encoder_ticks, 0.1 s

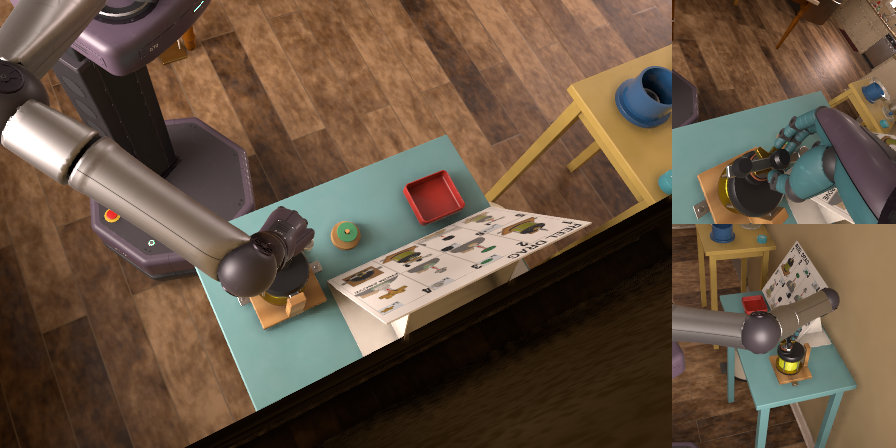R joints 64 79 69 72 -36 78 -100, 525 -175 998, 0 -2 -100, -9 100 -2, 28, tips 15 26 124, 24 68 125, 6 69 125, -10 40 66, -22 39 59. Torso joints 819. Base. Camera 686 -430 1891, -10 36 -93, 83 55 12
2771,2945,2838,2870,1643,2938,908,28,15,26,124,24,68,125,6,69,125,-10,40,66,-22,39,59,819,0,0,2048

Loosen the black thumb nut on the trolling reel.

2883,2869,2797,3057,1683,2606,1232,27,15,26,124,24,68,125,6,69,126,-10,40,66,-22,39,59,819,0,0,2048
